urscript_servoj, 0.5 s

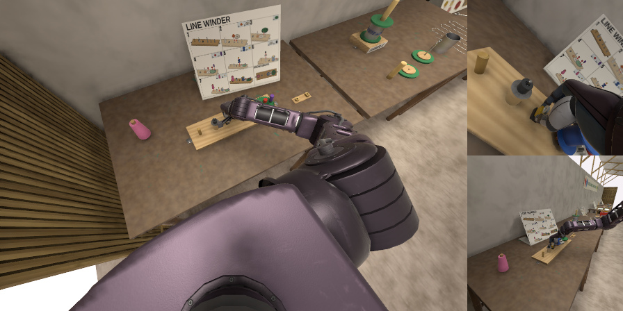R joints 24 48 -46 104 19 -60 52, 496 -225 44, 4 -2 -100, 100 -6 5, 4, tips 13 28 104, 13 52 105, 6 38 53, -9 36 47, -19 35 43. Torso joints 754. Base. Head -30 66. Camera 101 -32 632, 35 -20 -91, -50 -87 0
servoj([0.4170, 0.8376, -0.7994, 1.8090, 0.3308, -1.0516, 0.9125])
rq_move(243)
set_thumb([0.013, 0.028, 0.104])
set_index([0.013, 0.052, 0.105])
set_middle([0.006, 0.038, 0.053])
set_ring([-0.009, 0.036, 0.047])
set_little([-0.019, 0.035, 0.043])
set_torso([0.754])
set_base([0.000, 0.000, 0.0000])
set_head([-0.5237, 1.1493])

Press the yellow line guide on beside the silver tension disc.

servoj([0.4164, 0.8406, -0.7967, 1.8194, 0.3320, -1.0617, 0.9135])
rq_move(242)
set_thumb([0.013, 0.026, 0.104])
set_index([0.013, 0.054, 0.106])
set_base([0.000, 0.000, -0.0001])
